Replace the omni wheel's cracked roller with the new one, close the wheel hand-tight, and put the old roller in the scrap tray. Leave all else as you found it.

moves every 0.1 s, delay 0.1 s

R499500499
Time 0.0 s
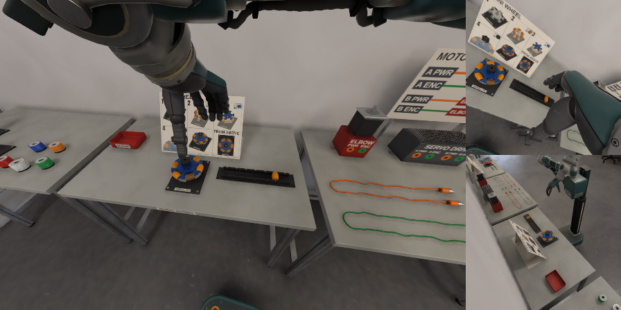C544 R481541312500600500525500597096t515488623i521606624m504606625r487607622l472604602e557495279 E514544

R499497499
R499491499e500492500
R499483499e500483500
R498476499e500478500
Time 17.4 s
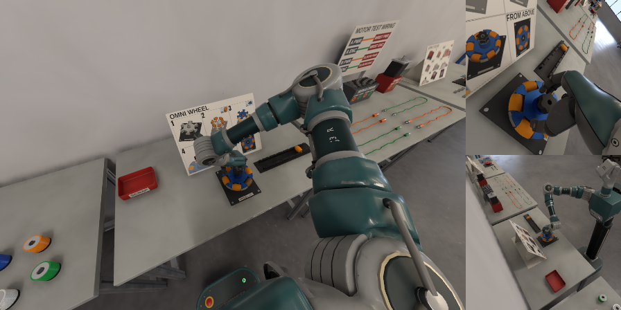C549 R496633348501600500582500557056t515514624i524581625m506589626r490540566l478539559e545544334 E474549

R476500482i499500500m500486499
R487500472m499485499
R500499468m498490499
R511500470i500501500m498497500
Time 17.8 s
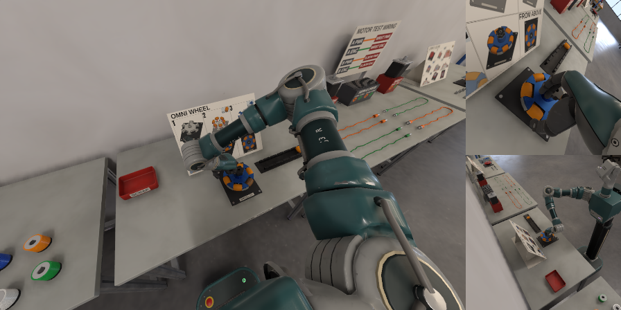C549 R490633342500600500582500558049t515514624i524580625m507575625r490540566l478539559e539545335 E474549

R517501472m499501500
R522501481m499503500
R527500494m500505501
R524499509m500505501
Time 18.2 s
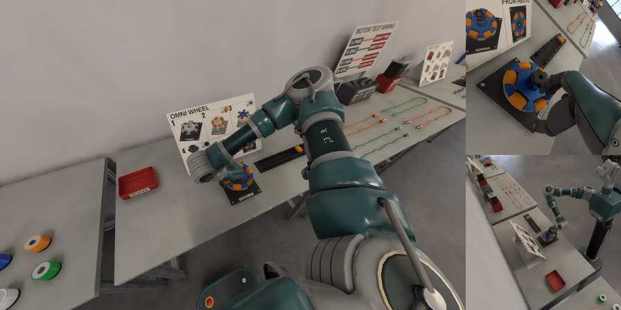C549 R497633333500600500582500558049t515514624i524580625m506576624r490540566l478539559e542545335 E474549

R514500522
R501500526e506494499
R490499524i502503501
R485499516
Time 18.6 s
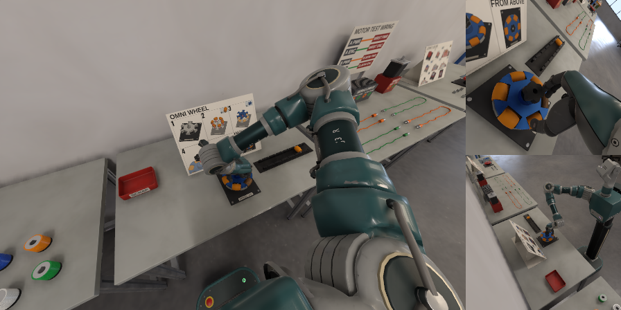C549 R502634341500600500582500557053t515514624i522584625m506580625r490540566l478539559e549545334 E474549

R489500506
Ri501491500
Ri500490500m501495499
Ri500489499m502494499
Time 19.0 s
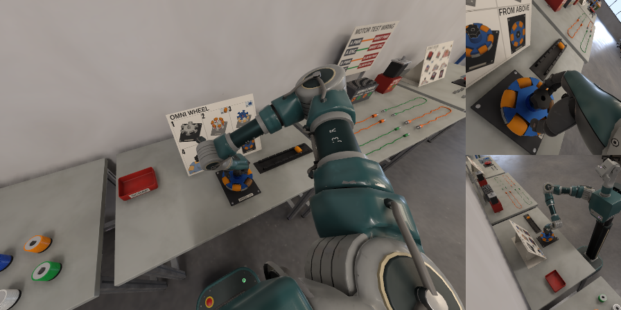C549 R500634344501600500582499557057t515514624i525587626m505585626r490540566l478539559e547544334 E474549

R493499502i500488499m502493499
R489499509500498501500i499487499m501492499
R482498512i499487499m501491499
R474499507m500489499
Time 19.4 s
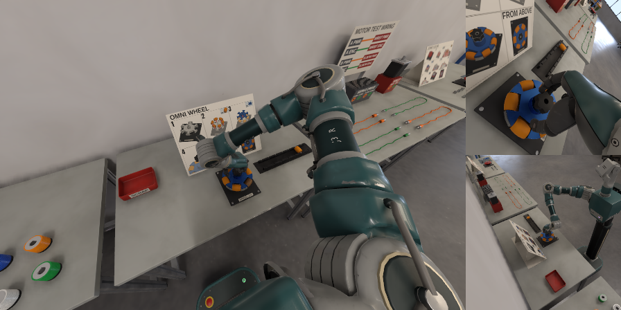C549 R499634347501600500582500557053t515514624i525579625m507586626r490540566l478539559e547544334 E474549

R472499496500498501500i499499500
R476499481i500505501m499486498
R487499471500499500500i500507501m498487498
R501500468m498494499
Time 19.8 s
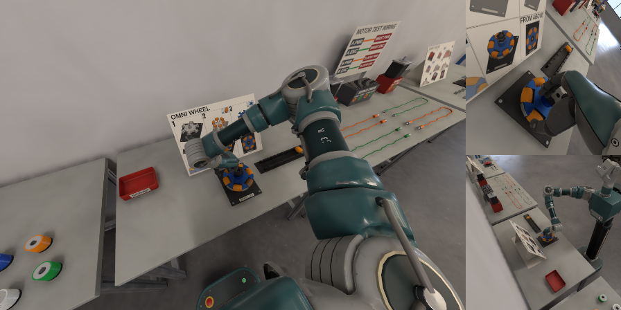C549 R490634345500600500581500559047t515514624i524576625m507576625r490540566l478539559e540545334 E474549

R512501471500499500500m499500500
R519501473m499503500
R523501481m500505501
R528500494499500500500i500502500m500506501
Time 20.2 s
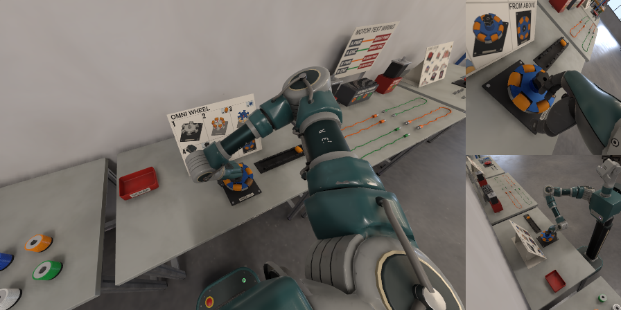C549 R495634334500600501580499560047t515514624i524579625m506574624r490540566l478539559e541545335 E474549

R524499510499499500500i500502500m500505501
R513499523m500504501
R499499526500499500500e504496498
R489499523i502503500e493496500
